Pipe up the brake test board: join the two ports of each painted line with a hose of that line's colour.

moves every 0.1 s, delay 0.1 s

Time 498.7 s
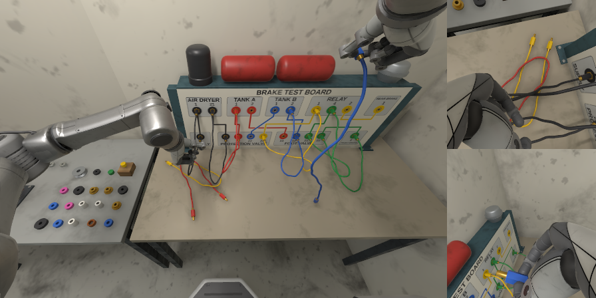C548 R560531336491574567599510503001t518540621i519565623m507548568r489547560e615475270 L479614352571556543562422501007t517466623i518432624m507453580r490457572e380572307 E499547

R450520490497500501500t510519492e451483533
R454528494497500502500t510519492e451490535
R458534498497500502500t510519492e452496537
R463539502496500502500t510519492e455504538
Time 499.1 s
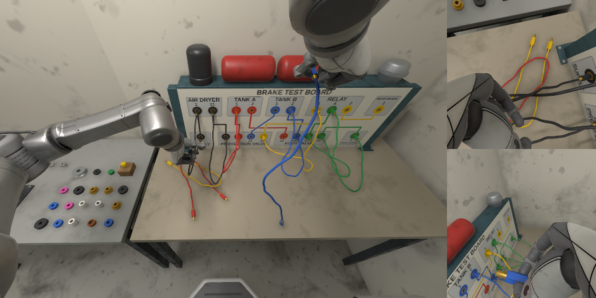C548 R543540334491575565599511502001t518540621i519565623m507548568r489547560e599470281 L479614352571556543562422501007t517466623i518432624m507453580r490457572e381572307 E499547

R468543506t510519492e458511538
R474547509497499502500t510519492e463517537
R479549512497499502500t510519492
R484549514497500502500t510519492
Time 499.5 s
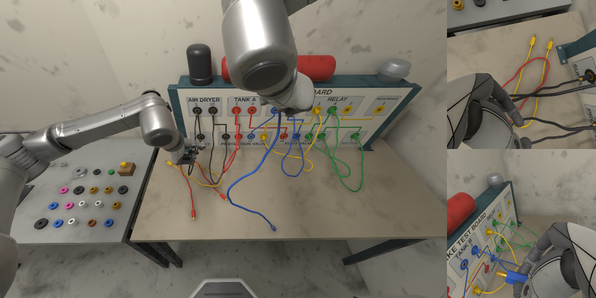C548 R530558337489578562599513501001t518540621i519565623m507548568r489547560e582473296 L479614351571556543562421501007t517466623i518432624m507453580r490457572e381573307 E499547

R487550516497500501500t510519492
R491550518498500501500t510518492
R493550519498500502500t510518492i504481490e484534528
R496549520498500502500t510519492e487534525
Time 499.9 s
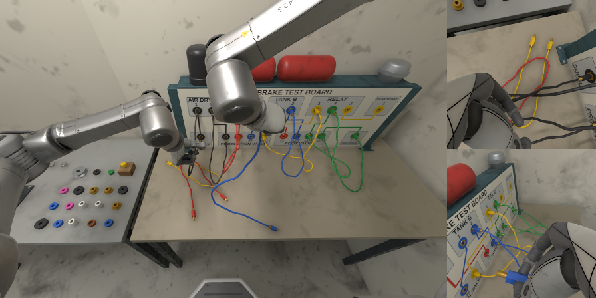C548 R524582345488580559599514500001t518540621i518564623m507548568r489547560e569489313 L479614351571556543562421501007t517466623i518432624m507453580r490457572e381572306 E499547

R499549521498499501500t510519492i504482490e490535523
R501549523498499501500t510519492e493537521
R503549524498500501500t510519492e495538520
R504547526498500501500t510518492
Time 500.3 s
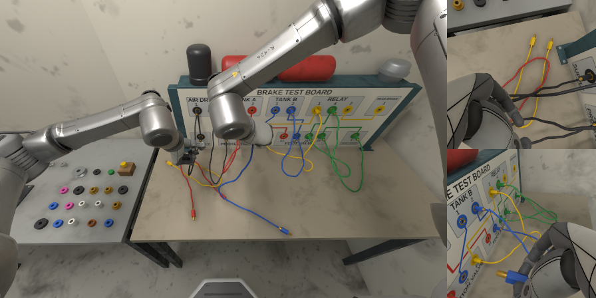C548 R524600354487582557599515500001t518540621i519565623m507548568r489547560e566499319 L479614351571556543562421501007t517466623i518432624m507453580r490457572e381572307 E499547

R505547527498500501500t510518492
R507546528498500501500t510518492
R509545529498500502500t510518493
R510544530t510518493
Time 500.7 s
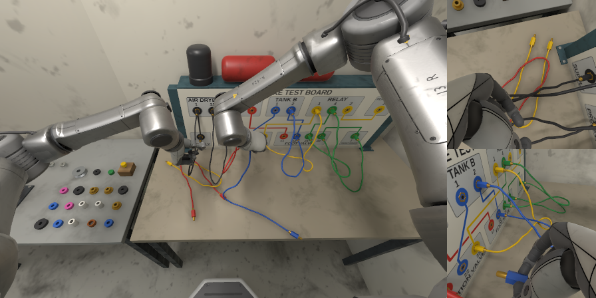C548 R525621365487583554599517499001t518540621i519564623m507548568r489547560e564515326 L479614351571556543562421501007t517466623i518432624m507453580r490457572e381572306 E499547

R511543532499500501500t510518493
R512540534498500501500t510519492
R514538536498500502500t510519492
R516536538498500502500t510519492
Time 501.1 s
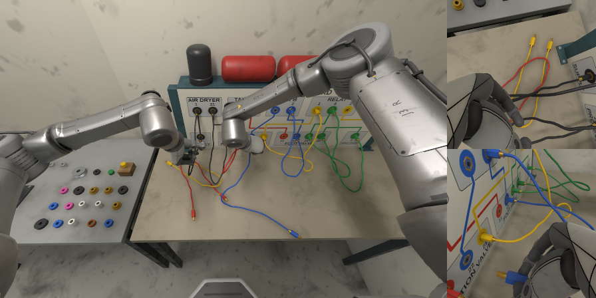C548 R529639378486585551598518498001t518540621i519564623m507548568r489547560e565531330 L479614351571556543562421501007t517466623i518432624m507453580r490457572e381572306 E499547

R517533541498500501500t510519492
R516524538499500501500t510519492
R513514530t510519492
R510504518t510519492
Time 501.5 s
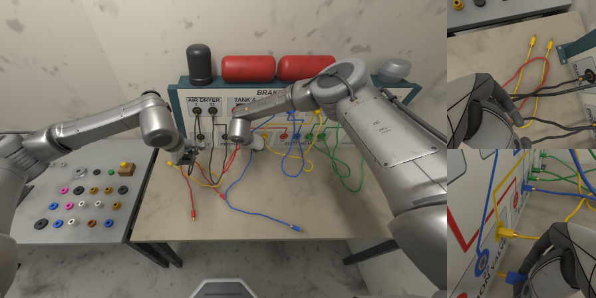C548 R535652395484586549598520497001t518540621i519564623m507548568r489547560e565547330 L479614351571556543562421501007t517466623i518432624m507453580r490457572e380572306 E499547

R506500507t510519492
Rt510519492
R501498500t510519492
R501498500t510519492
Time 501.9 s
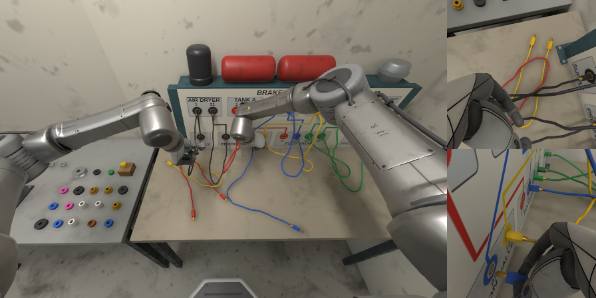C548 R536652397484586549598520497001t518540621i519564623m507548568r489547560e566548331 L479614351571556543562421501007t517466623i518432624m507453580r490457572e381572306 E499547

Rt510519492
Rt510519492
R502498501t510519492
R502497503499501500500t510519492
R502497504t510519492
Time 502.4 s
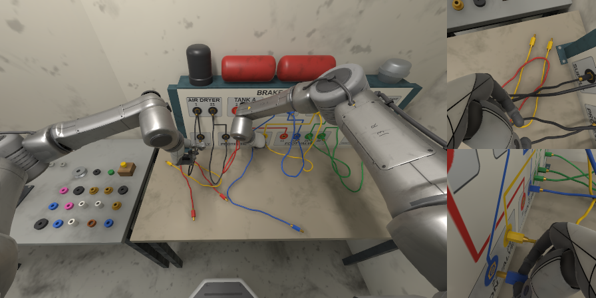C548 R536652398484586549598520497001t518540621i519564623m507548568r489547560e566548331 L479614351571556543562421501007t517466623i518432624m507453580r490457572e381572306 E499547

R501498504499500500500t510519492
R500499503t510519492
R500499503t510519492
R501499502t510519492
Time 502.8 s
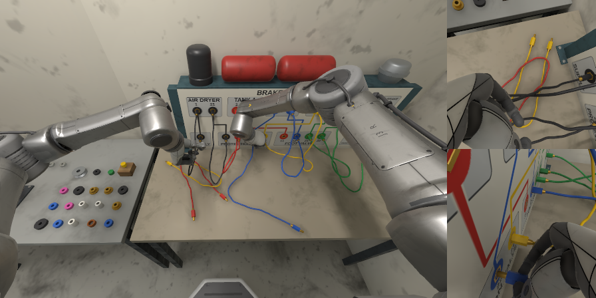C548 R536652400484586548598520496001t518540621i519564623m507548568r489547560e565549331 L479614351571556543562421501007t517466623i518432624m507453580r490457572e381572306 E499547

R501499503t510519492
R501499503t510519492
Rt510519492
Rt510519492
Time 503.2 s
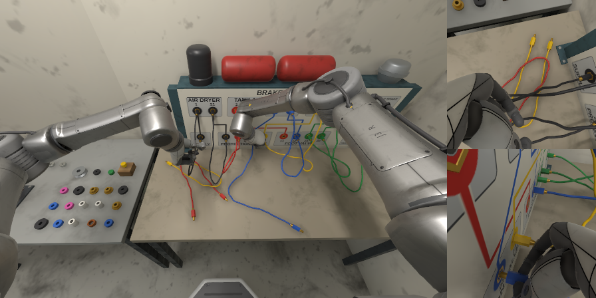C548 R537652401484586548598520496001t518540621i519564623m507548568r489547560e565550331 L479614351571556543562421501007t517466623i518432624m507453580r490457572e381573307 E499547

Rt510519492
Rt510519492
R501499502t511528485i507473482
R500498503t511531483i507471480
R500498506t511532483i508470480
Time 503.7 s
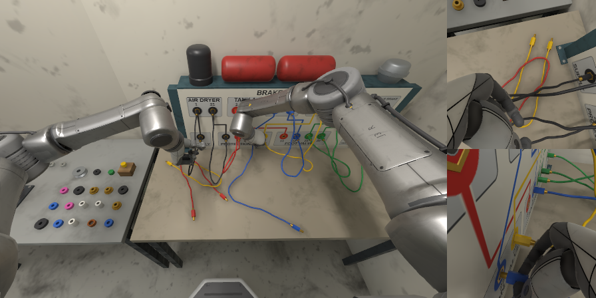C548 R537652401484586548598520496000t518540621i519564623m507548568r489547560e565550331 L479614351571556543562421501007t517466623i518432624m507453580r490457572e381573307 E499547

R501498510t511532483
R501498512t511532483
R501497516t511531483
R501498516t504531483i507469479
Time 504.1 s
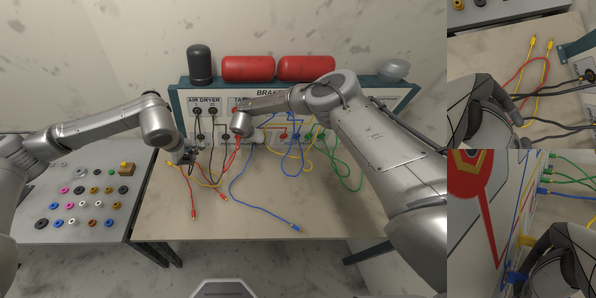C548 R536652404484587548598520496000t518540621i519564623m507548568r489547560e564551332 L479614351571556543562421501007t517466623i518432624m507453580r490457572e381573307 E499547

Rt504531483
Rt504531484
R502497511t504531484
Rt504531484
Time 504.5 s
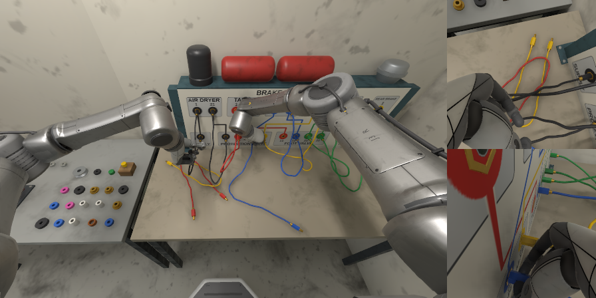C548 R536652406484587548598520496000t518540621i519564622m507548568r489547560e563553332 L479614352571556543562421501007t517466623i518432624m507453580r490457572e381573308 E499547

Rt504531484
Rt504531484
R501497507t504531484
R501497502t504530485i507470480
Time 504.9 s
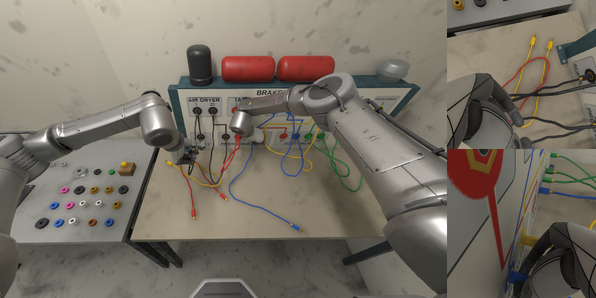C548 R536652406484586548598520496000t518540621i519564622m507548568r489547560e563553332 L479614352571556543562421501007t517466623i518432624m507453580r490457572e381573308 E499547

R501497500t501515494i503484492
R501497500t500500499i500499500
Rt500499500i500501500
hold
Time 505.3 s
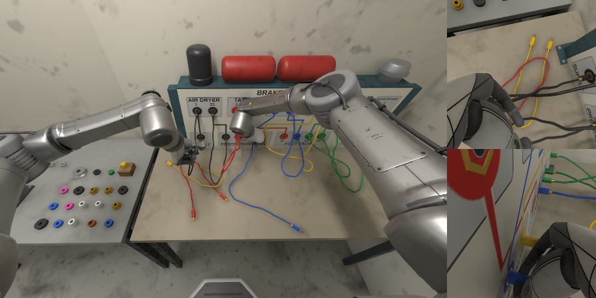C548 R536652404484586548598520496002t518539621i518565623m507548568r489547560e564551331 L479614351571556543562421501007t517466623i518432624m507453580r490457572e381573306 E499547

Rt500500499
Rt500499500i500500499
Rt500498500i500501499
hold
Ri500501500
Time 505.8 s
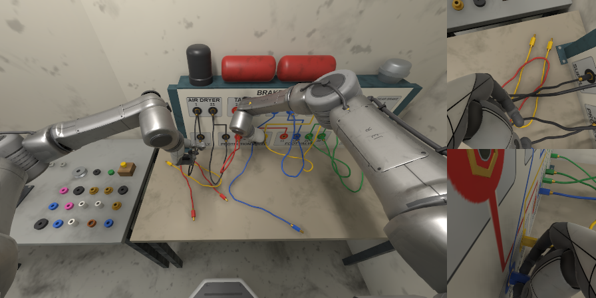C548 R536652404484586548598520496005t518537621i518567623m507548568r489547560e564551331 L479614351571556543562421501007t517466623i518432624m507453580r490457572e381572306 E499547

hold
hold
R503490492t500499500m500500501
R504482484500501500500t500497501i500501501m500499506r500498505
R505479472500504500500t499496501m500498507r500497507e507475500 Le501500501
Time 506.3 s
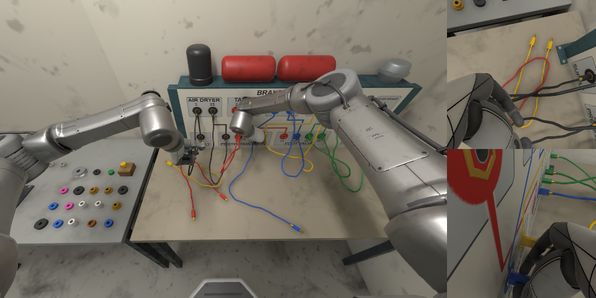C548 R537649402484586548598520496006t517536621i518568623m507548569r489547561e566547330 L479614351571556543562421501007t517466623i518432624m507453580r490457572e381572306 E499547

R504483463500508499500m499499508r500498507e504478499
R503488461501514498500i500501500m499500506r500499505
R503492465501518498500t500499501r500500504
R504494466500520498500m500500502
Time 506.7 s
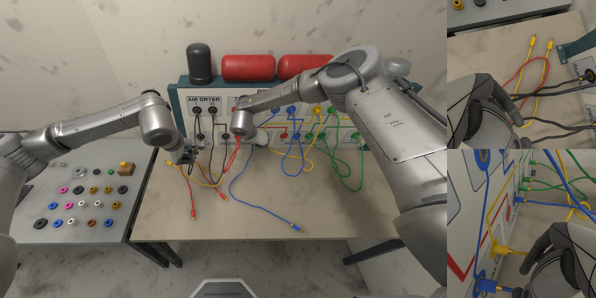C548 R538642389492586551597519483010t517532622i518570624m506547578r489544569e567538330 L479613351571556543562421501007t517466623i518432624m507453580r490457572e380572307 E499547

R505495466500520498500m500500502r500500501
R506496465500520498500
R507496465500520498500
R507497465500520497500
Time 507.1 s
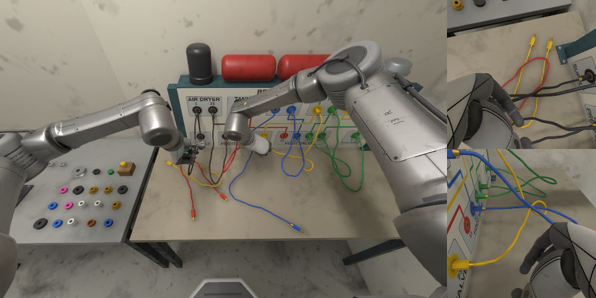C548 R540641377507585552590517460011t517532622i518570624m506547580r489544571e566538330 L479613351571556543562421501007t517466623i518432624m507453580r490457572e381572306 E499547

R508498465500520497500
R509500465499520498500
R510500465499520498500
R510501465499520498500
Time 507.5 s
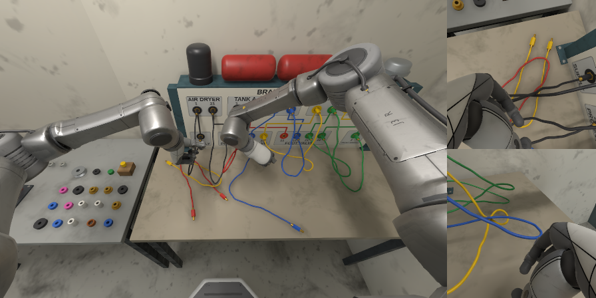C548 R544640363524585548576514437011t517532622i518570624m506547580r489544571e567539330 L479613351571556543562421501007t517466623i518432624m507453580r490457572e381572306 E499547

R510502465499520497500
R511503466499520497500
R511504466499520498500
R512504467499521498500
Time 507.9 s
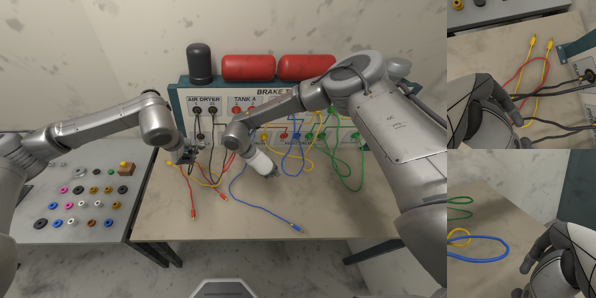C548 R549641347540584537554511416011t517532622i518570624m506547580r489544571e572543330 L479613351571556543562421501007t517466623i518432624m507453580r490457572e381572306 E499547

R512505469499520498500e513510498
R511506469498520498500e515511497
R511506471498520498500e515513497
R511508472498520498500e517515496
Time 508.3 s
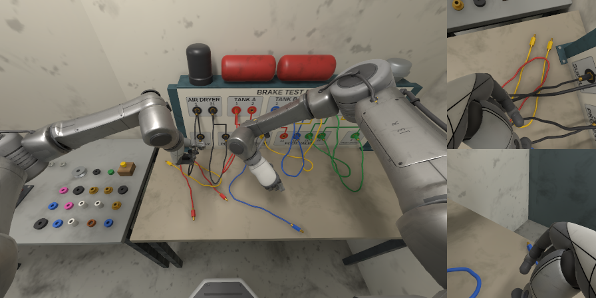C548 R553643336550583525531509405011t517532622i518570624m506547580r489544571e577546329 L479614351571556543562421501007t517466623i518432624m507453580r490457572e380572306 E499547

R512508474498520499500e519513495
R511510474498519499500
R511510476498519499500
R510511477498519499500
